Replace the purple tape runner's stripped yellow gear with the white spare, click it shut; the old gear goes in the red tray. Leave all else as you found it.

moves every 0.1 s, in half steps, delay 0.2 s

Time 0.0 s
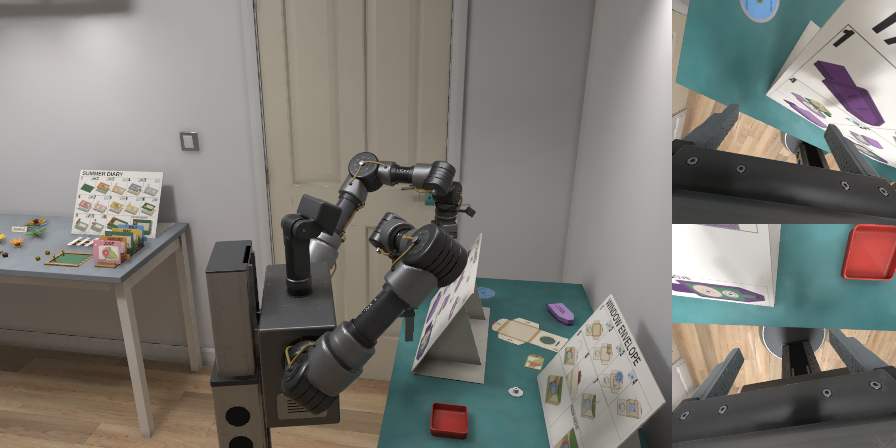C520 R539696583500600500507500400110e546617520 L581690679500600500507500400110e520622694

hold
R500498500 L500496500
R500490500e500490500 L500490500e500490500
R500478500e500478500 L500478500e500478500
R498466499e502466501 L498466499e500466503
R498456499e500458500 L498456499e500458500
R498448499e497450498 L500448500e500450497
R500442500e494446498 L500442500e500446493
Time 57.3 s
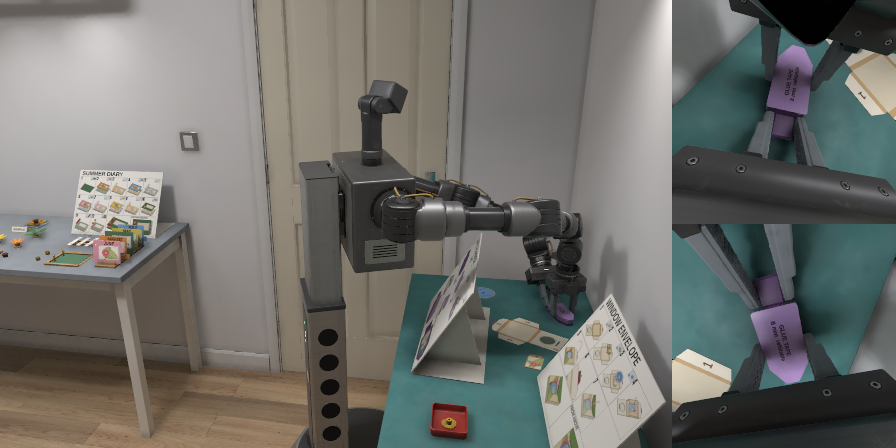C520 R672732659500600500599500512050e634636619 L670733674510571430401500487027e607663741

R500496500
hold
hold
hold
hold
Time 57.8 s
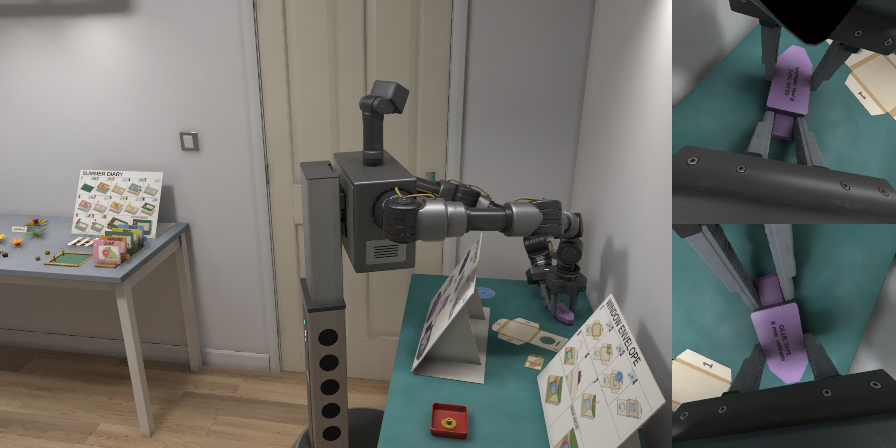C520 R672732659500600500599500512050e634636619 L670733674509570430401500487027e607662741

R500500500
R500502500500500500515 L500502500502500501517
hold
hold
hold
hold
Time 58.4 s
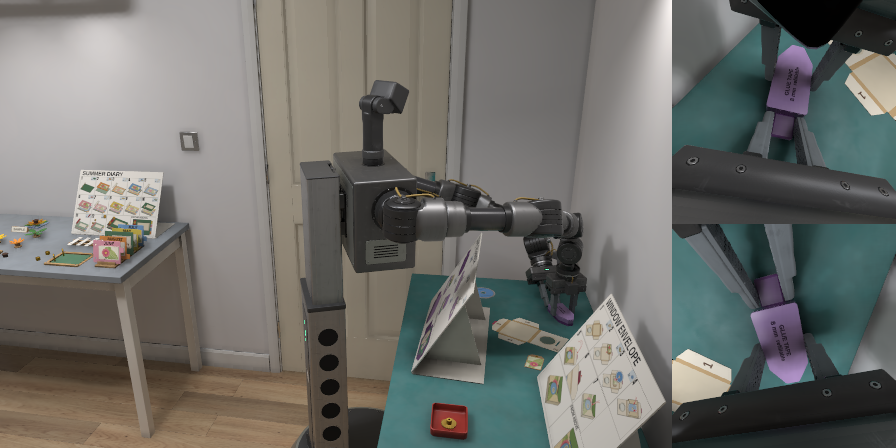C520 R672732659500600500599500512056e634636619 L670733674509571430401500487035e607662740

hold
R498496499 L499496502
R498480499 L499480504
R500458497500500500526 L498462509
R502438489 L498446511
R501426477 L497440516500500500536
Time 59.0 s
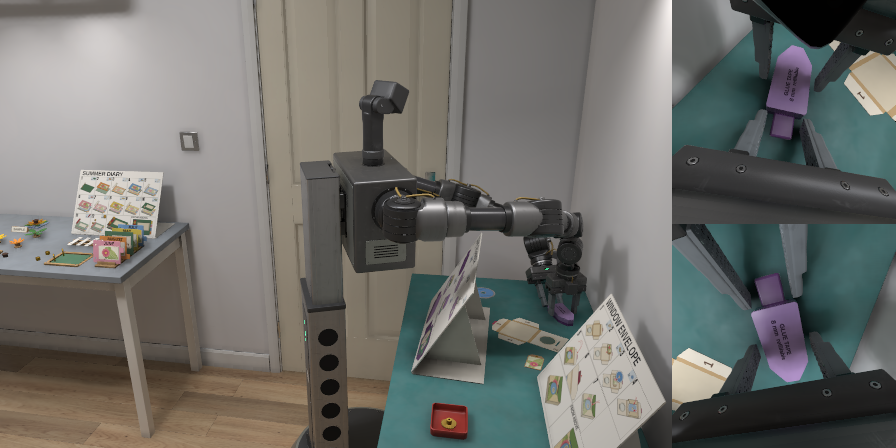C520 R672731659500600500599500512065e634635618 L670732674509571430401500487044e607662741

R502420464e500438457 L497436519
R503420457 L497434521
R505432461 L496430529
R504448471 L497428534
R502472486 L496438531
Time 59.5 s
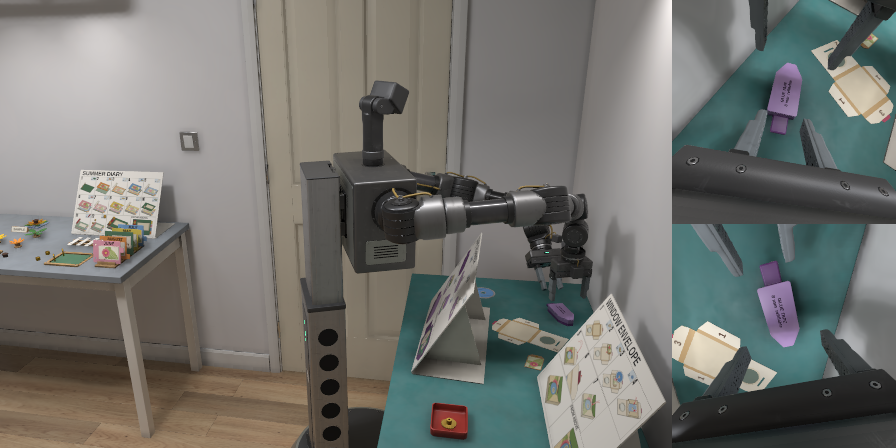C520 R672714653500600500599500512091e634623610 L669718678509571430401500487044e608657752

L497456524
L498476514
L499490504
hold
R498500499
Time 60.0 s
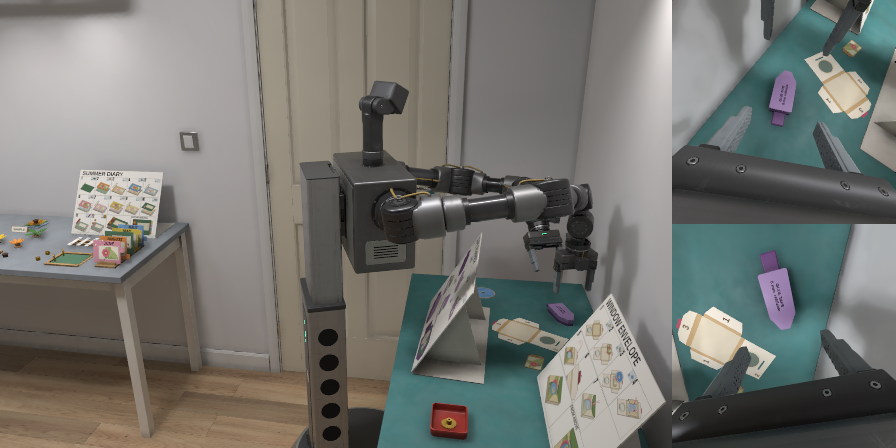C520 R673707649500600500599500512091e634618606 L668705684509571430401500487080e607651760

hold
hold
hold
hold
hold
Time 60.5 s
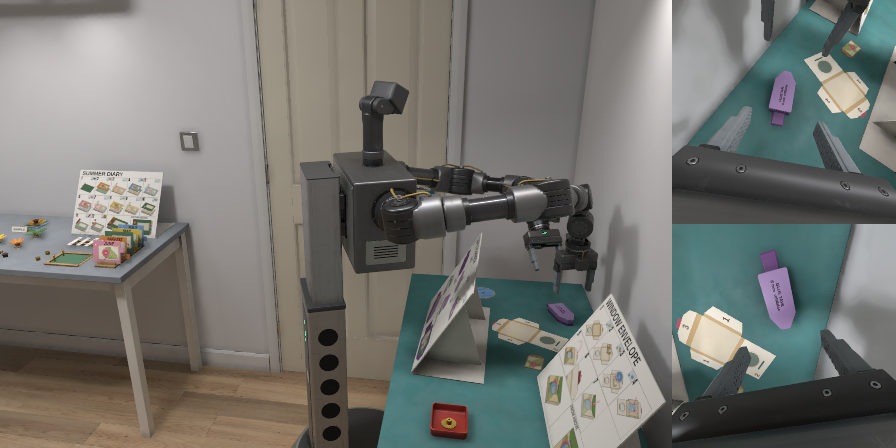C520 R673707649500600500599500512091e633618606 L668705684509571430401500487080e607651760

hold
hold
hold
hold
hold
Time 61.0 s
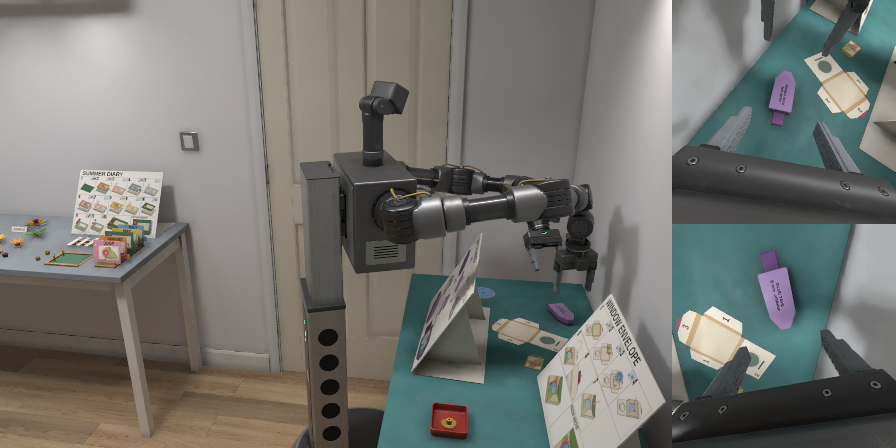C520 R673707649500600500599500512091e633618606 L668705684509571430401500487080e607651760

done
